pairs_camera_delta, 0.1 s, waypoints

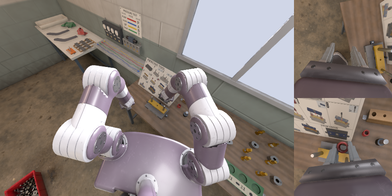R 167 0 867, 18 11 98, 93 30 -20, 32. L -152 54 799, -18 18 97, 91 -35 23, 52. Base. Camera 892, 0 -55 -84

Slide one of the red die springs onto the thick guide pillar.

R: position x=-56 y=-18 z=+4 rotation rx=-0.1 ry=-3.7 rz=-4.9 grip=-13 | L: position x=+0 y=+0 z=+0 rotation rx=+0.1 ry=+0.1 rz=+0.0 | base forward=+0 left=+0 turn_left=+0.1
